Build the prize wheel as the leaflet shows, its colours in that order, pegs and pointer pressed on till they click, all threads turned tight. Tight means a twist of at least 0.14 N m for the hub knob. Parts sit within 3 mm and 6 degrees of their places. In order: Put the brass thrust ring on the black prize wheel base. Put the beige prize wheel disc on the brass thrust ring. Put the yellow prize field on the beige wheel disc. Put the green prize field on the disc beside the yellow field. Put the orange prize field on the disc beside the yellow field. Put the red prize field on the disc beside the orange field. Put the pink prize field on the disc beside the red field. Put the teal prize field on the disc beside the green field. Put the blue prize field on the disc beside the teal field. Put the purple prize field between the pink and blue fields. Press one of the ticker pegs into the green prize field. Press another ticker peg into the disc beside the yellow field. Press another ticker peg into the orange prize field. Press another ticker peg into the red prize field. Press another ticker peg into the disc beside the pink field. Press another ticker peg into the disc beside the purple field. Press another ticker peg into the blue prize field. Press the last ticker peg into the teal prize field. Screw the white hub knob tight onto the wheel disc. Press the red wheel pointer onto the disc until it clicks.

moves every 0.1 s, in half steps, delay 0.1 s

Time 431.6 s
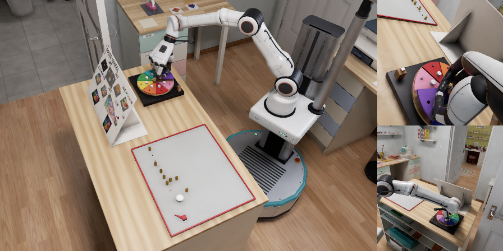C549 R482801595498600497447496415001t524549655i526579656m509564589r485561579l469559572e584704584

R502504498
R500504498
R500504498
R502504500
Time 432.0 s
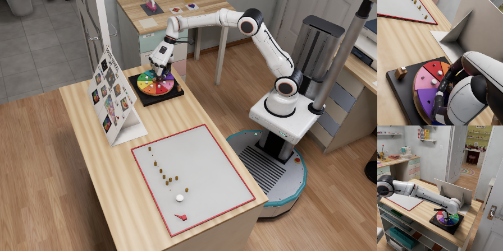C549 R482802595498600497447496415001t524549655i526579656m509564589r485561579l469559572e583704584

R502502500
hold
hold
hold
R502504498502488500500
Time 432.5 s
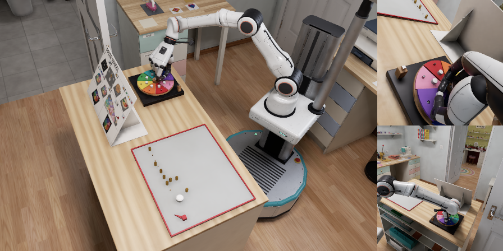C549 R482803595498600497447496415001t524549655i526579656m509564589r485561579l469559572e583705584

R504510499502482500500
R502510502500502500500i501494497
R499504506498520500500t501507498i501493497
R502500500500504500500t501508497i501492496
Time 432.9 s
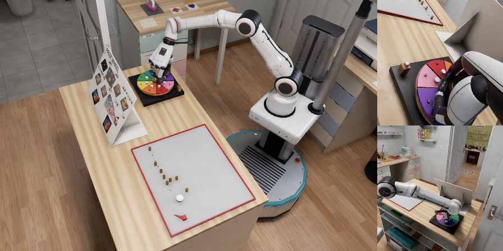C549 R482805596498600497449497414001t524549655i526579656m509564589r485561579l469559572e582705585

R505500495500482500500t501509496i502491495
R503502496500488500500t501508497i502492496
R500502500500506500500t501509496i502491495
R500500500t501508497i501492496
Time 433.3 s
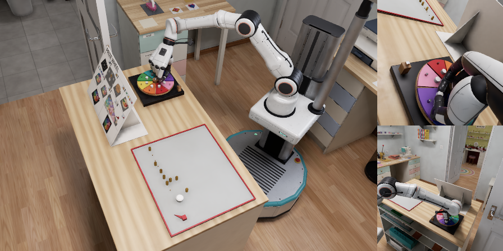C549 R482805596498600497453497412001t524549654i526579656m509564589r485561579l469559572e581707585

R502498500500504500500t501506498i501493497
Rt501505498i501494497
hold
Rt500504499i500496498
